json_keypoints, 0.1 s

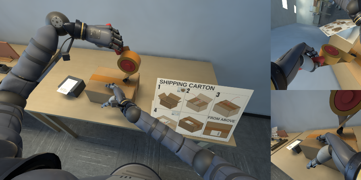R 461 249 149, 6 85 -53, 96 9 25, 96, tips 15 -12 123, 21 105 125, 4 107 125, -13 107 122, -23 98 105. L 574 192 375, 62 -33 -72, 23 94 -24, 16, tips 15 -28 124, 22 -60 126, 5 -59 126, -12 -56 122, -28 -55 109. Base. Head 12 53. Camera 122 14 694, 59 12 -79, 20 -98 0
{"right": {"points": [453.8, 147.2, 212.2, 404.9, 243.9, 134.5, 516.7, 254.1, 163.5], "thumb": [15.3, -12.0, 123.0], "index": [20.8, 104.6, 124.6], "middle": [3.7, 106.7, 125.5], "ring": [-12.5, 106.7, 121.8], "little": [-22.5, 97.9, 104.6]}, "left": {"points": [500.5, 230.9, 460.5, 578.5, 208.6, 370.3, 570.4, 174.5, 378.8], "thumb": [15.1, -28.3, 124.2], "index": [21.5, -60.2, 125.8], "middle": [4.8, -58.7, 125.6], "ring": [-11.9, -55.6, 121.5], "little": [-27.5, -54.6, 108.6]}, "base": [0.0, 0.0, 0.000], "head": [0.203, 0.919]}

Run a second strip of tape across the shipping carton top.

{"right": {"points": [454.8, 146.9, 202.2, 403.1, 243.8, 126.7, 516.2, 253.5, 150.7], "thumb": [14.6, -12.4, 123.3], "index": [21.0, 105.5, 124.0], "middle": [3.6, 106.7, 125.5], "ring": [-15.5, 103.4, 122.5], "little": [-31.0, 90.3, 108.1]}, "left": {"points": [501.0, 232.1, 460.7, 577.4, 202.1, 372.5, 572.7, 182.5, 377.6], "thumb": [20.4, -67.2, 107.1], "index": [20.2, -35.3, 113.8], "middle": [4.9, -53.0, 123.0], "ring": [-11.0, -46.8, 117.7], "little": [-27.6, -55.1, 108.6]}}
